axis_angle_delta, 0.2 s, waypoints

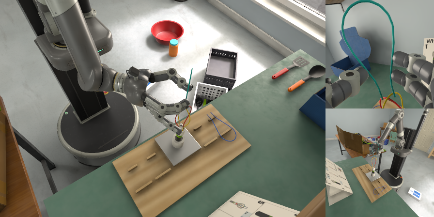R 672 123 338, 79 61 -2, 58 -75 -31, 34, tips 0 -30 175, 30 27 178, 0 28 178, -30 98 175. Base. Camera 930 -173 841, -43 36 -83, 62 78 2

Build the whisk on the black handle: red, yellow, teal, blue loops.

position: 0.0 -0.1 -2.7; gripper: 2.0; thumb: 0.0 0.7 -0.2; index: 0.0 -0.5 -0.1; middle: 0.0 -0.5 -0.1
